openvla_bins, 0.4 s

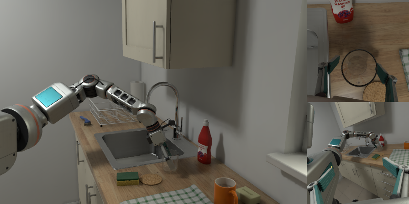R -504 141 859, 44 -6 90, 89 18 -42, 144. L 82 280 1403, 43 87 23, 4 24 -97, 114. Camera 1562, 0 -97 -24

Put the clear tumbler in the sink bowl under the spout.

128 128 128 128 128 128 255 128 128 128 128 128 128 131
